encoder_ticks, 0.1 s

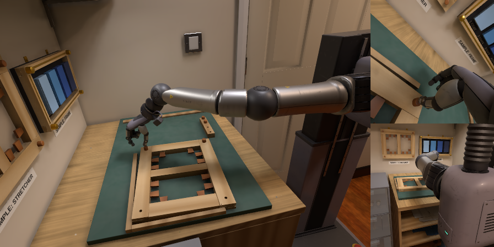R joints 106 87 -107 42 -70 56 148, -119 -791 64, -1 -4 -100, -23 -97 4, 18, tips 13 18 105, 13 60 105, 5 37 62, -8 34 55. Torso joints 715. Base. Camera 514 -708 449, -88 13 -46, 18 98 -8
3257,3041,829,2522,1248,2689,3736,18,13,18,105,13,60,105,5,37,62,-8,34,55,715,0,0,2048

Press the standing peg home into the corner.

3258,3036,831,2531,1246,2690,3731,18,13,18,104,13,60,105,5,37,62,-8,34,55,715,0,0,2048
